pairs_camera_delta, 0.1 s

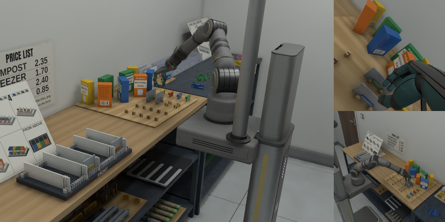R -38 -132 2122, -6 93 35, -88 -22 43, 16, tips 11 23 104, 18 52 105, 4 52 105. Base. Camera 757, 6 -93 -36

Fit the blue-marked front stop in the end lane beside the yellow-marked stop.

position x=+4 y=+3 z=+7 rotation rx=+0.7 ry=+0.0 rz=+0.6 thumb thumb_x=+0 thumb_y=+0 thumb_z=+0 middle middle_x=-1 middle_y=+1 middle_z=+0 | base forward=+0 left=+0 turn_left=+0.0
